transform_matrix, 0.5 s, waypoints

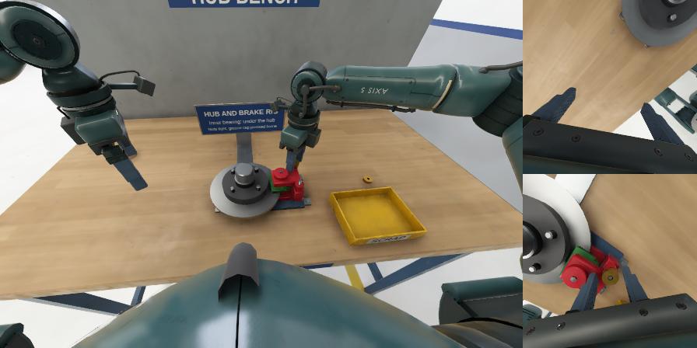R 462 -131 85, 1 0 -100, 76 -65 1, 41. L 391 229 168, 0 0 -100, -87 -50 0, 110. Base. Head -5 46. Camera 110 -7 412, 69 -6 -72, -9 -100 0
right matrix: 0.652 0.758 0.009 0.462 0.758 -0.652 -0.002 -0.131 0.004 0.009 -1.000 0.085; gripper: 0.041
left matrix: 0.499 -0.866 -0.004 0.391 -0.866 -0.499 0.002 0.229 -0.004 0.002 -1.000 0.168; gripper: 0.110
base: 0.000 0.000 0.000
head: -0.089 0.803

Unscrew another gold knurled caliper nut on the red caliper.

right matrix: 0.970 -0.245 0.011 0.462 -0.245 -0.970 0.001 -0.132 0.010 -0.004 -1.000 0.085
left matrix: 0.500 -0.866 -0.004 0.391 -0.866 -0.500 0.002 0.229 -0.004 0.002 -1.000 0.168
